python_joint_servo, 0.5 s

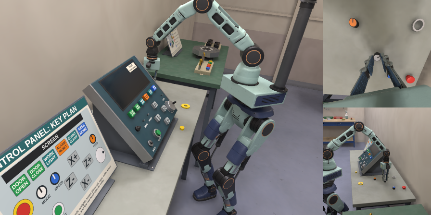R joints 32 47 -12 93 12 41 -120, 436 -351 863, -1 -1 -100, 94 -34 0, 25. Torso joints 388. Base. Camera 991 962 1480, -39 -79 -47, -91 40 9
arm.servo_j([0.560, 0.818, -0.208, 1.628, 0.216, 0.717, -2.092])
arm.gripper.move(0.025)
torso.move(0.388)
base.move(0.000, 0.000, 0.000)

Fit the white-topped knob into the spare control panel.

arm.servo_j([0.421, 0.537, -0.253, 1.714, 0.150, 0.908, -1.904])
arm.gripper.move(0.017)
